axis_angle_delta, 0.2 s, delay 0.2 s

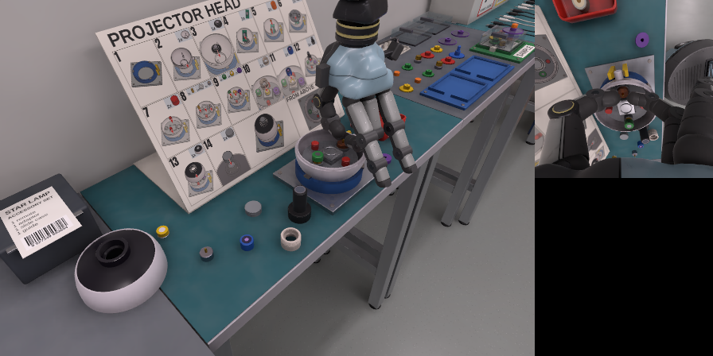R 546 -414 63, -1 0 -100, -93 36 1, 10, tips 0 -18 158, 30 119 162, 0 15 160, -30 125 157. Camera 313 72 439, 49 -57 -66, -78 -62 -4

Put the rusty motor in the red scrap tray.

position: 0.0 0.0 0.0; rotation: -0.74 -0.62 -0.27 0.1; gripper: 0.1; thumb: 0.0 0.5 0.0; index: 0.0 0.5 -0.5; middle: 0.0 -0.5 0.0; ring: 0.0 0.0 0.0
